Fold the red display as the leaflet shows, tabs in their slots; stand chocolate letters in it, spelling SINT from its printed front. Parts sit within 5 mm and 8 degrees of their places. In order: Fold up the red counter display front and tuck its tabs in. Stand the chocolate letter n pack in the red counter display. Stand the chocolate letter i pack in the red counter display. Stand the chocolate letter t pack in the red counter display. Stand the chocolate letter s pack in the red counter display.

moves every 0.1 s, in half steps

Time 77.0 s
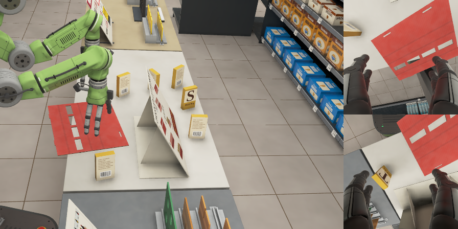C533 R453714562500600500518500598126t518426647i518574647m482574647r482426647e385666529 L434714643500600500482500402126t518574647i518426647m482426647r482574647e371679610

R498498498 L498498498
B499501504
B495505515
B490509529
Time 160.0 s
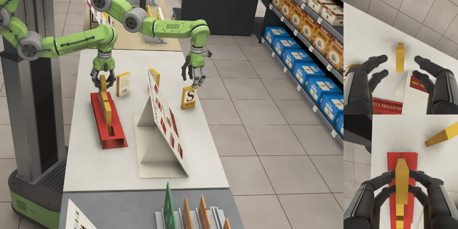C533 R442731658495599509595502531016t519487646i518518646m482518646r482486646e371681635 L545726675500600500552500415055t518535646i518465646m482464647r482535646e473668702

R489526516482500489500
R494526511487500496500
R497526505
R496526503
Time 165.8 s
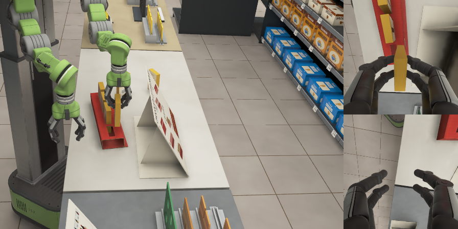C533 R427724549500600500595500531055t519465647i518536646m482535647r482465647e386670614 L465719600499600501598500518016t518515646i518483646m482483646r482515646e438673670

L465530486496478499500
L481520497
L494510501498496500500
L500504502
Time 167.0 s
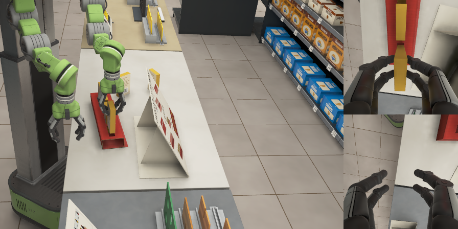C533 R427723549500600500595500531055t519465647i518536646m482535647r482465647e386670614 L461724598500600500596500529016t518515646i518483646m482483646r482515646e436675670

L498496502
hold
hold
L502498510493500503500
L507500517483500509500
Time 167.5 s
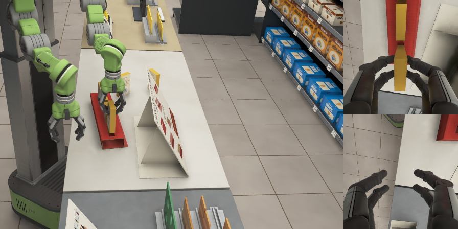C533 R427724549500600500595500531055t519465647i518536646m482535647r482465647e386670614 L461724598498600496596503529016t518515646i518483646m482483646r482515646e436676671

L510504522478500514500
L511504524475500517500
L508508521478500514500
L505510517485500509500
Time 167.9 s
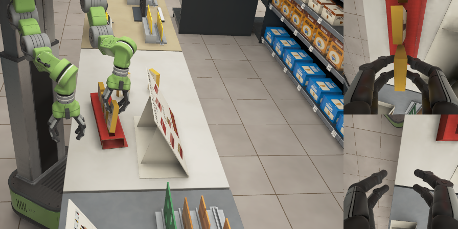C533 R427723550500600500595500531055t519465647i518536646m482535647r482465647e386670614 L463726602487597480595518527016t518515646i518483646m482483646r482515646e438683681

L503510514493500503500
L500508510498500498500
L494506509502498489500
L485504507506498480500
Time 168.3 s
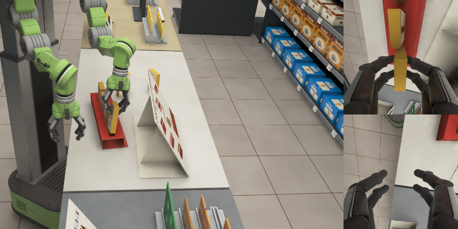C533 R427724549500600500595500531055t519465647i518536646m482535647r482465647e386670614 L462728604492598479595514527016t518515646i518483646m482483646r482515646e436685685

L481508497514498479500
L481514487521498482500
L488520482525500491500
L499522482523500502500
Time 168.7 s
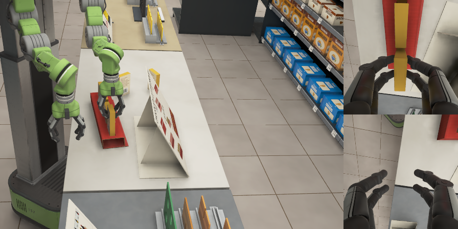C533 R427723549500600500595500531055t519465647i518536646m482535647r482465647e386670614 L460732601501600495596500529016t518515646i518483646m482483646r482515646e434682678

L502526489515500503500
L502526498
L498522502
L498520502
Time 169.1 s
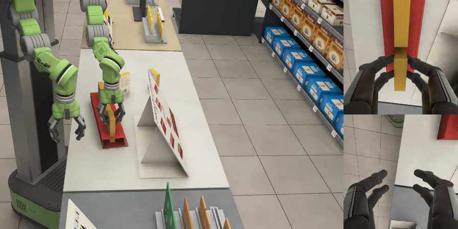C533 R427724549500600500595500531055t519465647i518536646m482535647r482465647e386670614 L460738600500600500596500529016t518515646i518483646m482483646r482515646e435679673

L498516502
L498510502
L500504502
hold
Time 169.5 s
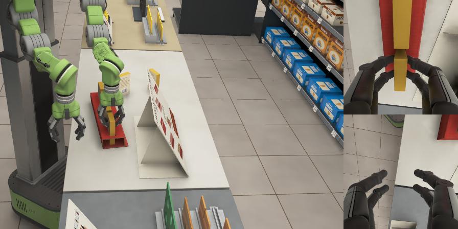C533 R427724549500600500595500531055t519465647i518536646m482535647r482465647e386670614 L460740600500600499596500529016t518515646i518483646m482483646r482515646e435679673

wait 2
Lt500490496i500515494m500515494r500486494
Lt500498499i500503499m500503499r500497499
Lt500501500i500499500m500499500r500501500
Lt500501500i500499500m500499500r500501500
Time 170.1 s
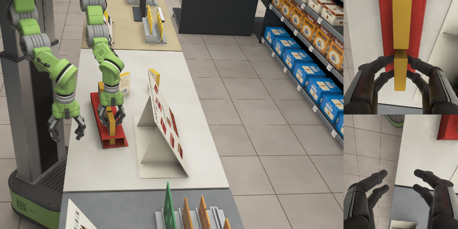C533 R427723549500600500595500531055t519465647i518536646m482535647r482465647e386670614 L460740600500600499596500529020t518517646i518481646m482481646r482517646e435679673

Lt500502500i500499500m500499500r500501500
Lt500502500i500498500m500498500r500502500
Lt500508500i500492500m500492500r500508500
Lt500513500i500488500m500487500r500513500
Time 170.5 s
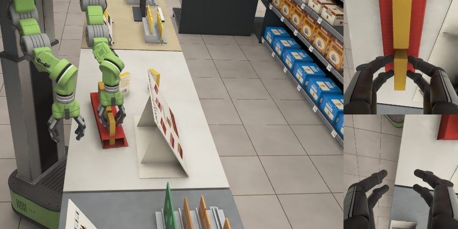C533 R427723549500600500595500531055t519465647i518536646m482535647r482465647e386670614 L460740600500600499596500529031t518523647i518476647m482476646r482522647e435679673

L498500502t500515500i500486500m500486500r500515500
Lr500511500
hold
hold
hold
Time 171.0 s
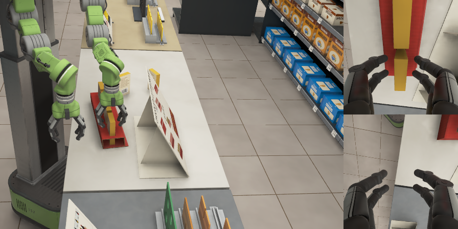C533 R427724549500600500595500531055t519465647i518536646m482535647r482465647e386670614 L460740599500600499596500529055t518535646i518465646m482465646r482535647e435679673

hold
L499496504
L499490504
L500478502
L501460504500502500500
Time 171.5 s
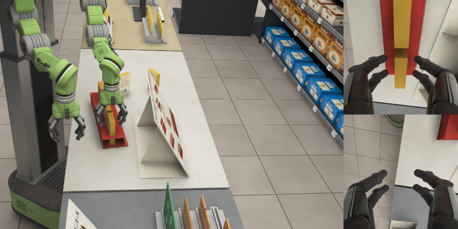C533 R427724549500600500595500531055t519465647i518536646m482535647r482465647e386670614 L460738600500600499596500529055t518535646i518465646m482465646r482535647e435679673

L500442510500508500500
L501428524502522500500
L502422544502540500500
L506428572502564500500
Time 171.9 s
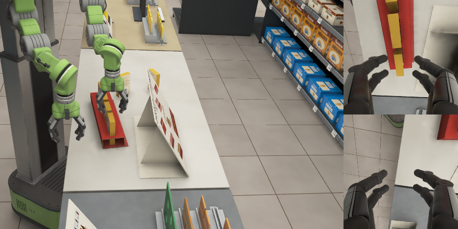C533 R427724549500600500595500531055t519465647i518536646m482535647r482465647e386670614 L460726603501600499599500517055t518535646i518465646m482465646r482535647e435679676

L508442596502580500500
L511458614502590500500
L513472622504592501500
L513482624504594501500
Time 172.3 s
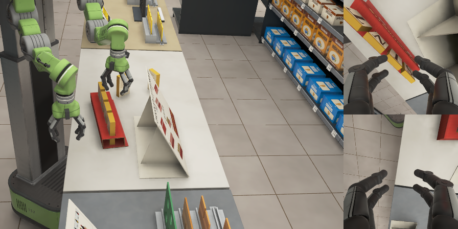C533 R427723549500600500595500531055t519465647i518536646m482535647r482465647e386670614 L463714624501600498591499458055t518535646i518465646m482465646r482535647e432679693

L511486622504592499500
L512490616504588499500
L511492602504576499500
L508494576502558500500
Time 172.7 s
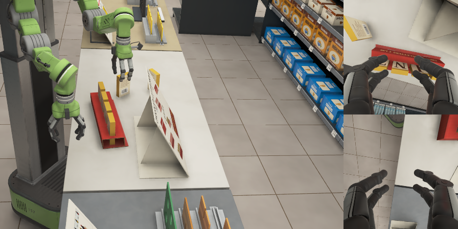C533 R427723549500600500595500531055t519465647i518536646m482535647r482465647e386670614 L466711652500600499540499408055t518535646i518465646m482465646r482535647e425675712

L507496546502536500500
L504498522
hold
L498500502502500500500
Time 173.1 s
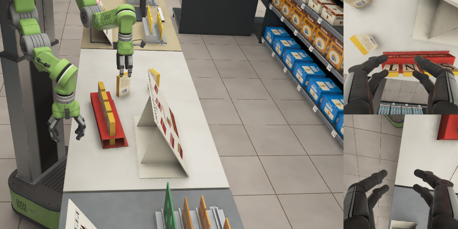C533 R427723549500600500595500531055t519465647i518536646m482535647r482465647e386670614 L467711657500600499525499403055t518535646i518465646m482465646r482535647e423674716

Le497466505
R498498502
L498500502
hold
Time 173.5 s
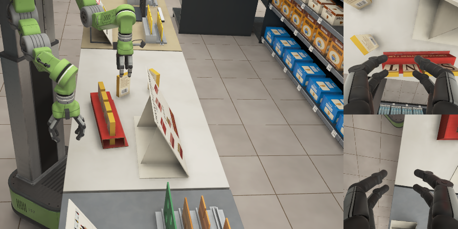C533 R427723549500600500595500531055t519465647i518536646m482535647r482465647e386670614 L467711657500600500525500403055t518535646i518465646m482465646r482535647e423673716

hold
hold
hold
hold
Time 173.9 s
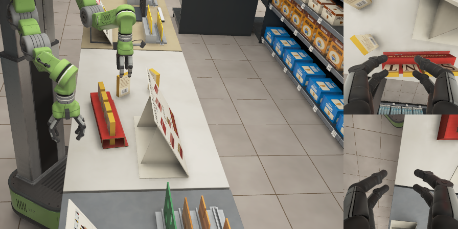C533 R427724549500600500595500531055t519465647i518536646m482535647r482465647e386670614 L467711657500600500525500403055t518535646i518465646m482465646r482535647e423673716

hold
hold
hold
